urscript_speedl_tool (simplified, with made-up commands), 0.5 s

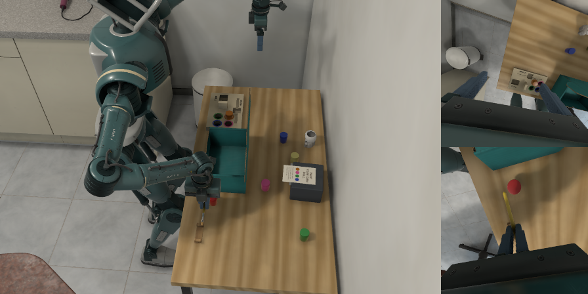R -85 1250 886, 0 100 0, 100 0 -9, 7. L 127 1048 1536, 0 100 0, -3 0 -100, 110. Base. Camera 1346, -2 74 68, 100 3 0

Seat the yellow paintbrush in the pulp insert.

right: speedl(in_tool([0.227, 0.037, -0.068, 0.00, 0.00, 0.00]), a=5)
right: rq_move(244)
left: speedl(in_tool([0.000, 0.000, 0.000, 0.00, 0.00, 0.00]), a=5)
left: rq_move(0)
set_base([0.000, 0.000, 0.000])
